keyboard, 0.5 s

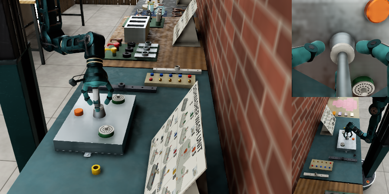R -191 599 1016, 0 100 0, -7 0 100, 54, tips 0 -35 152, 31 18 152, -31 18 153. Base. Camera 1504, 0 49 87, 100 0 0

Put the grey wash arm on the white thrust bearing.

> r54
